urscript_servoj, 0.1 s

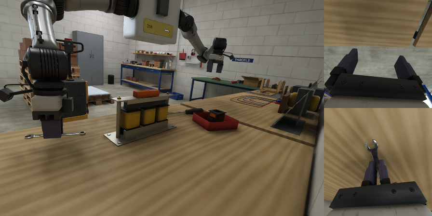R joints 59 61 -97 63 91 -51 -71, 482 -570 44, 2 -1 -100, -96 28 -3, 11. L joints -25 58 13 144 60 -104 39, 249 373 228, 0 0 -100, 0 -100 0, 94. Torso joints 527. Base. Camera 962 -583 252, -77 58 -27, 58 81 10
servoj([1.0250, 1.0618, -1.6883, 1.0938, 1.5879, -0.8966, -1.2375]) # right
rq_move(225) # right
servoj([-0.4408, 1.0115, 0.2196, 2.5105, 1.0487, -1.8141, 0.6880]) # left
rq_move(0) # left
set_torso([0.527])
set_base([0.000, 0.000, 0.0000])

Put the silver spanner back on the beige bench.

servoj([0.9947, 0.9970, -1.7128, 0.9715, 1.6740, -0.8750, -1.3947]) # right
rq_move(255) # right
servoj([-0.4415, 1.0096, 0.2152, 2.5087, 1.0442, -1.8111, 0.6867]) # left
set_torso([0.529])
